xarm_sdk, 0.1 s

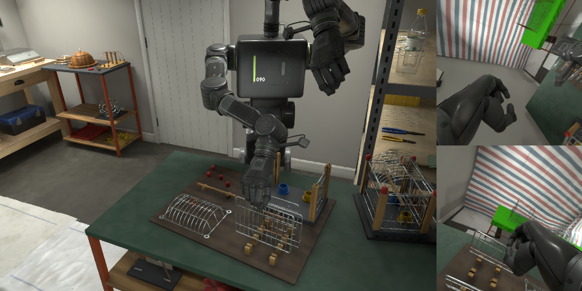R 711 -36 185, 21 6 -98, 88 -44 16, 0, tips 18 38 106, 20 52 108, 6 43 70, -10 40 63, -21 39 56. L 664 131 496, 15 48 -86, -89 45 10, 5, tips 17 -33 106, 18 -61 108, 7 -44 74, -10 -41 66, -22 -39 60. Base. Camera 1421 -65 757, -88 -11 -47, -10 99 -4
right.set_servo_cartesian([711.0, -36.3, 185.1, 170.5, -8.2, 64.7])
right.set_gripper_position(0)
right.move_thumb(17.7, 38.4, 106.1)
right.move_index(19.7, 51.6, 107.9)
right.move_middle(6.3, 43.2, 70.4)
right.move_ring(-9.6, 40.1, 62.8)
right.move_little(-20.8, 39.2, 56.3)
left.set_servo_cartesian([663.7, 130.6, 496.1, 173.3, 29.8, -120.5])
left.set_gripper_position(43)
left.move_thumb(17.3, -32.5, 106.5)
left.move_index(18.2, -61.1, 108.3)
left.move_middle(6.7, -43.6, 74.3)
left.move_ring(-10.2, -40.5, 66.0)
left.move_little(-21.7, -38.8, 59.8)
base.move(0.0, 0.0, 0.0)

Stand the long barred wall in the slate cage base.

right.set_servo_cartesian([694.0, -29.2, 239.9, 170.6, -8.2, 64.7])
right.move_thumb(18.3, 42.5, 104.2)
right.move_index(20.3, 47.2, 105.2)
right.move_middle(6.3, 43.2, 67.4)
right.move_ring(-9.6, 40.1, 60.4)
right.move_little(-20.3, 39.9, 54.9)
left.set_servo_cartesian([663.4, 131.0, 496.3, 173.3, 29.9, -120.4])
left.set_gripper_position(47)
left.move_thumb(17.2, -32.6, 106.5)
left.move_middle(6.6, -43.7, 73.6)
left.move_ring(-10.3, -40.2, 65.4)
left.move_little(-21.4, -38.8, 59.9)
